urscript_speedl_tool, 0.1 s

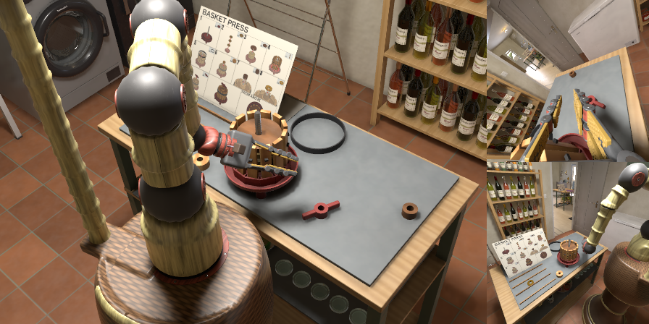R 41 1117 1097, 90 44 0, -30 61 -74, 26. Base. Camera 1315, -5 71 71, 100 7 0

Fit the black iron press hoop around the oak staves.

speedl(in_tool([-0.031, -0.097, 0.129, -0.96, -0.07, 1.02]), a=5)
rq_move(205)
set_base([0.000, 0.000, 0.00])
